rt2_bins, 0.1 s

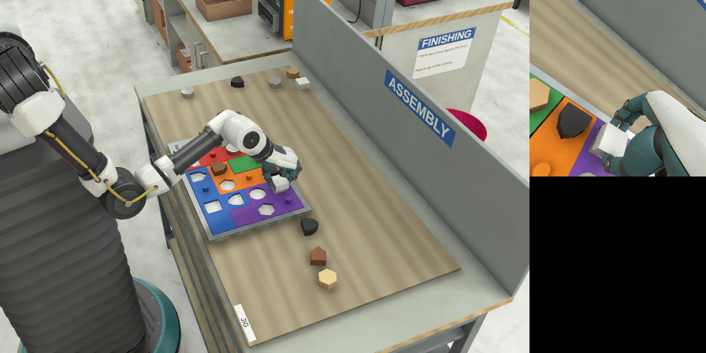R 530 -331 57, 0 1 -100, 97 -23 -1, 35, tips 14 21 124, 23 71 125, 7 71 125, -10 43 56, -22 41 51. Base. Camera -110 -1138 1021, 43 59 -68, 81 -59 0

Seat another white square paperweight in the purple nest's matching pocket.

0 128 128 128 128 128 128 202 128 128 128 128 128 128 128 128 128 128 128 128 128 128 128 128 128 128
